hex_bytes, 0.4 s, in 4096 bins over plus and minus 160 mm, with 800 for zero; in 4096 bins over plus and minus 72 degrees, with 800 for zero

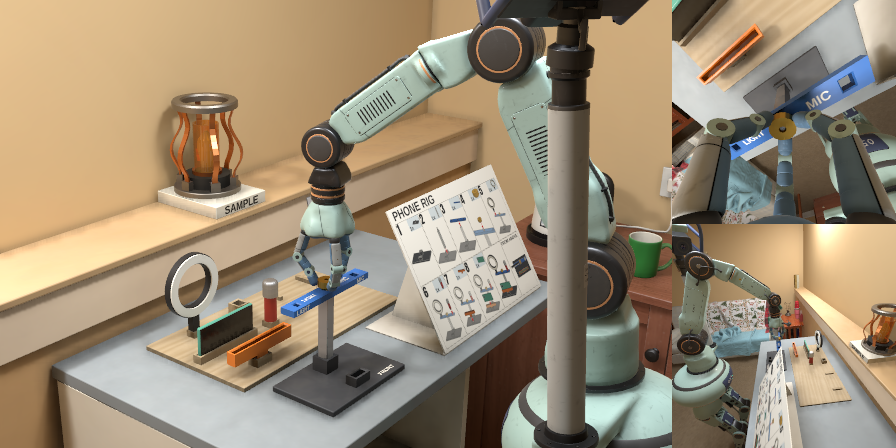R -7 665 1525, 0 100 0, 98 0 -20, 25, tips 0 -22 146, 17 10 146, -16 11 146. Base. Camera 1719, 0 34 94, 100 -1 0

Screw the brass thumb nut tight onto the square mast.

7F87F680180080377BEDC8007578568C986687474589A88C800800800
